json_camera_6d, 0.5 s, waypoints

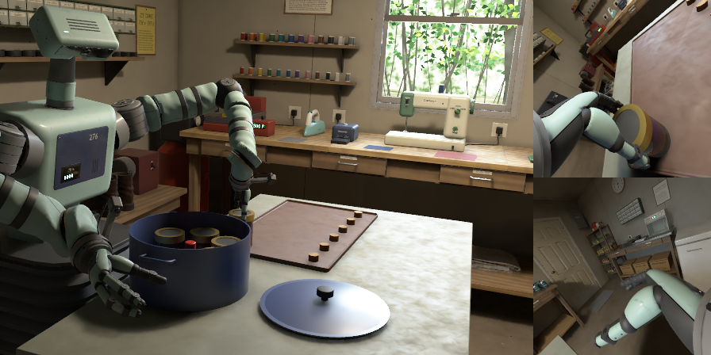R -174 171 839, 91 41 -7, -17 21 -96, 81, tips 13 -10 103, 20 86 105, 5 88 105. L -72 103 1617, -5 97 23, 18 23 -96, 78, tips 13 8 104, 20 -87 105, 5 -79 105. Base. Camera 571, 5 -97 -23
{"right": {"position": [-0.174, 0.171, 0.839], "rotation": [0.379, -0.887, -0.263, -0.173, 0.211, -0.962], "gripper": 0.081, "thumb": [0.013, -0.010, 0.103], "index": [0.020, 0.086, 0.105], "middle": [0.005, 0.088, 0.105]}, "left": {"position": [-0.072, 0.103, 1.617], "rotation": [0.983, 0.004, 0.186, 0.180, 0.230, -0.956], "gripper": 0.078, "thumb": [0.013, 0.008, 0.104], "index": [0.020, -0.087, 0.105], "middle": [0.005, -0.079, 0.105]}, "base": [0.000, 0.000, 0.000]}

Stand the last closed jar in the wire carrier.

{"right": {"position": [-0.175, 0.171, 0.839], "rotation": [0.379, -0.887, -0.264, -0.173, 0.212, -0.962], "gripper": 0.081, "thumb": [0.013, -0.011, 0.103], "index": [0.020, 0.088, 0.105], "middle": [0.005, 0.088, 0.105]}, "left": {"position": [-0.071, 0.096, 1.615], "rotation": [0.983, 0.004, 0.186, 0.180, 0.230, -0.956], "gripper": 0.051, "thumb": [0.014, -0.031, 0.105], "index": [0.019, -0.068, 0.108], "middle": [0.004, -0.059, 0.102]}, "base": [0.000, 0.000, 0.000]}
